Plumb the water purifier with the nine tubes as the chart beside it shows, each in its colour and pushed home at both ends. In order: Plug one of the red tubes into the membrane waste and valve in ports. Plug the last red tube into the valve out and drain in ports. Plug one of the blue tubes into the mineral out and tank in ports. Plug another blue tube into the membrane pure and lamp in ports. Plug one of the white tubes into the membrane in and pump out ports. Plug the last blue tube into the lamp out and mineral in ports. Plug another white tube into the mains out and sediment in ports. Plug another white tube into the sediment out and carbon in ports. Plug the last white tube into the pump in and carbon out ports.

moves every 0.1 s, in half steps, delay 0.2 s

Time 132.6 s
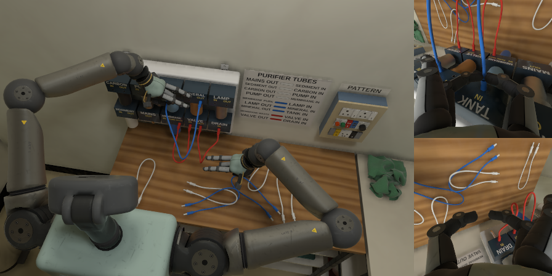C556 R528771390465592520408462515018t500482628i523602629m500517630r477602630e589698311 L467738449545589502412543521001t500512629i523409638m500493631r477409638e378666391

Lm500510494
Lt500493496
Lt500495497m500507495
Lt500496498m500506496
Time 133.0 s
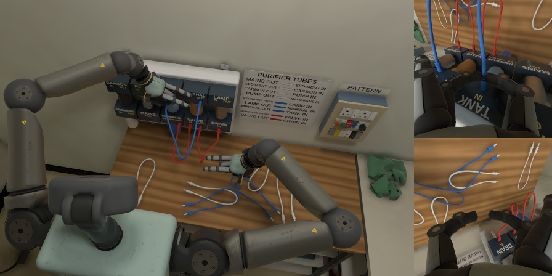C556 R528771390465592520408462514018t500482628i523602629m500517630r477602630e589698311 L467738449545589502412543521001t500512629i523404635m500493631r477406636e378666391

Lt500500499i500497497m500500498r500496497
Lt500503499i500496497m500495499r500493494
Lt500504499m500493499r500492494
Lt500504500i500493494
Lt500502500i500496496
Li500497497
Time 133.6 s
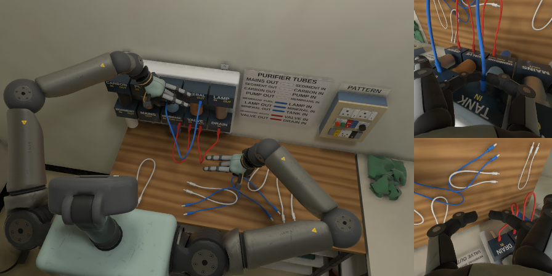C556 R528771390465592520408462514018t500482628i523602629m500517630r477602630e589698311 L467738448545589502412543521007t500514629i523402633m500489630r477400631e378666391

hold
L491486492t500503500m500498500
L481466484
L466442475m500498500
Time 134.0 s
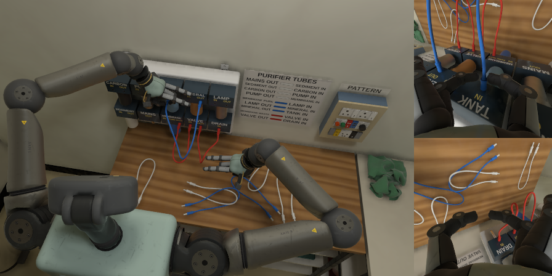C556 R528771390465592520408462514018t500482628i523602629m500517630r477602630e589698311 L467738449545589502412543521013t500516629i523398630m500485630r477397629e378666391

L455424470
L442428465
L430448455500500502500
L421478447499498504500e429484461
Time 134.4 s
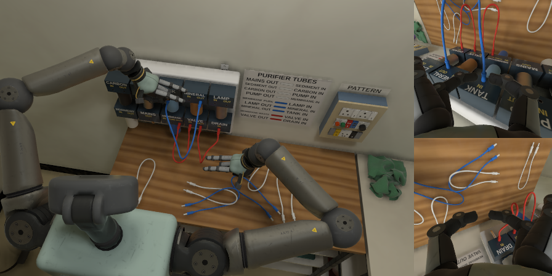C556 R528771390465592520409462514018t500482628i523602629m500517630r477602630e589698311 L461726444545589502412543521017t500518628i523398629m500483630r477397629e372661386

L420508444e422498463
L418524442502496502500
L420530442501496504500
L421530440501496504500
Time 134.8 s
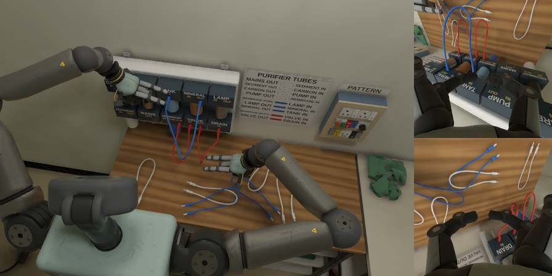C556 R528771390465592520409462514018t500482628i523602629m500517630r477602630e589698311 L445721433544590503412542520018t500519628i523398629m500483630r477397629e355657377

L421528440501496504500
L421528440501496504500e430526455
L420528442e432532455
L433524451500498502500e441544469
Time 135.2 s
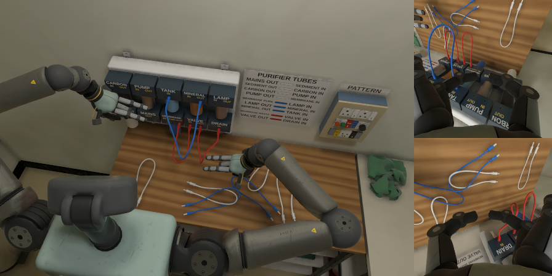C556 R528771390465592520409462514018t500482628i523602629m500517630r477602630e589698311 L427728420541591506410540518018t500519628i523398629m500483630r477397629e337663368

L451518463499498504500e459540483
L472510480e479522492
L489504492500498502500e493506496
L499500496
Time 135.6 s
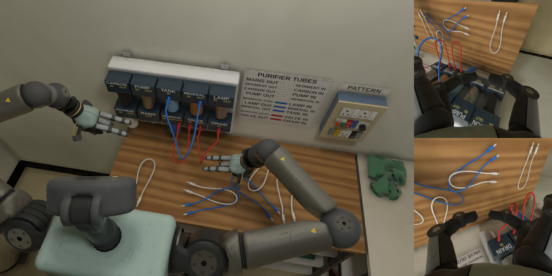C556 R527771390465592520408462514018t500482628i523602629m500517630r477602630e589698311 L413733410540592507409538516018t500519628i523398629m500483630r477397629e323672360

hold
hold
hold
hold
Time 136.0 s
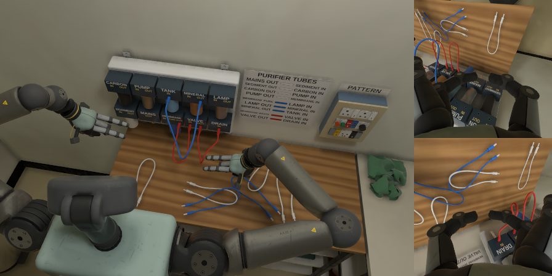C556 R528771390465592520408462515018t500482628i523602629m500517630r477602630e589698311 L412734409539592507409537515018t500519628i523398629m500483630r477397629e322673359

B500497500
B500489500
B500479500
B500468499
